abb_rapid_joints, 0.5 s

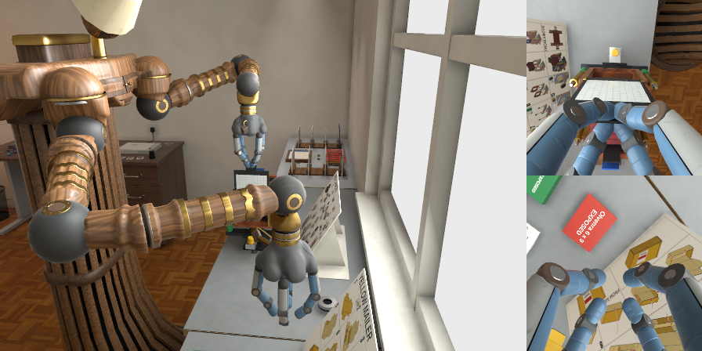R joints 69 81 -89 100 81 -92 32, 657 -461 240, 0 0 -100, 100 -1 0, 36, tips 0 -28 179, 28 0 179, 0 28 179, -28 0 179. L joints 55 103 -83 136 104 -83 129, 470 157 385, 1 -4 -100, -69 -73 3, 3, tips 0 10 179, 10 1 178, -1 -12 178, -12 -2 178. Torso joints 387. Base. Camera 724 -1199 835, -14 93 -34, 99 14 -2
T_ROB_R: MoveAbsJ [69.0,81.1,-89.4,100.5,81.0,-91.9,31.6], vmax, fine, tool0;
T_ROB_R: g_MoveTo 36.3;
T_ROB_R: Set_thumb [0.0,-27.5,179.4];
T_ROB_R: Set_index [28.0,0.4,179.0];
T_ROB_R: Set_middle [-0.1,28.3,179.3];
T_ROB_R: Set_ring [-27.9,0.1,178.8];
T_ROB_L: MoveAbsJ [55.0,103.1,-82.6,136.5,104.0,-82.9,128.5], vmax, fine, tool0;
T_ROB_L: g_MoveTo 2.6;
T_ROB_L: Set_thumb [0.0,10.2,178.9];
T_ROB_L: Set_index [10.3,0.9,178.1];
T_ROB_L: Set_middle [-0.8,-12.1,177.6];
T_ROB_L: Set_ring [-11.6,-1.9,178.0];
Set_torso [387.1];
Set_base [0.0,0.0,0.0];

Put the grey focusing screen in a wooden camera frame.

T_ROB_R: Set_thumb [0.0,-27.6,179.4];
T_ROB_R: Set_index [28.6,0.4,179.0];
T_ROB_R: Set_middle [-0.1,28.2,179.3];
T_ROB_R: Set_ring [-28.0,0.2,178.8];
T_ROB_L: MoveAbsJ [48.5,104.6,-89.1,136.1,99.6,-84.9,133.8], vmax, fine, tool0;
T_ROB_L: g_MoveTo 0.0;
T_ROB_L: Set_thumb [-2.0,-14.8,160.9];
T_ROB_L: Set_index [-20.8,-5.0,155.0];
T_ROB_L: Set_middle [12.1,10.9,162.5];
T_ROB_L: Set_ring [14.4,14.1,159.8];
Set_base [0.0,0.1,0.0];
